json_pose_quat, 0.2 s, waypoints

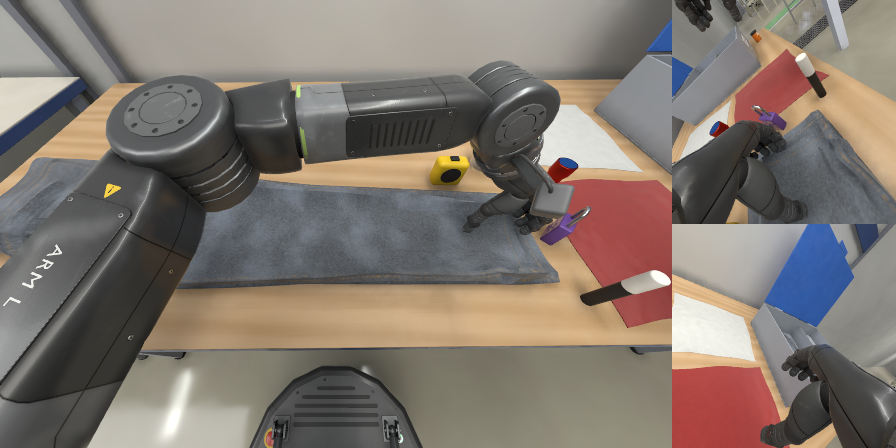R 399 -528 202, 24 -20 -95, 73 -61 31, 78, tips 15 0 124, 21 93 126, 4 93 125, -13 93 122, -27 92 108. L 440 -277 33, 0 -2 -100, 0 100 -2, 78, tips 15 0 124, 21 -93 125, 4 -93 125, -12 -93 122, -27 -91 108. Base. Head 0 38. Camera 229 -3 350, 56 0 -83, 0 -100 0
{"right": {"position": [0.399, -0.528, 0.202], "rotation": [0.142, 0.895, 0.417, 0.066], "gripper": 0.078, "thumb": [0.015, 0.000, 0.124], "index": [0.021, 0.093, 0.126], "middle": [0.004, 0.093, 0.125], "ring": [-0.013, 0.093, 0.122], "little": [-0.027, 0.092, 0.108]}, "left": {"position": [0.440, -0.277, 0.033], "rotation": [0.001, 0.001, -1.000, 0.008], "gripper": 0.078, "thumb": [0.015, 0.000, 0.124], "index": [0.021, -0.093, 0.125], "middle": [0.004, -0.093, 0.125], "ring": [-0.012, -0.093, 0.122], "little": [-0.027, -0.091, 0.108]}, "base": [0.000, 0.000, 0.000], "head": [0.001, 0.665]}

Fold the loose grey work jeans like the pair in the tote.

{"right": {"ring": [-0.013, 0.094, 0.122], "little": [-0.027, 0.095, 0.107]}, "left": {"position": [0.439, -0.276, 0.030], "ring": [-0.012, -0.094, 0.122], "little": [-0.028, -0.094, 0.107]}, "head": [0.003, 0.664]}
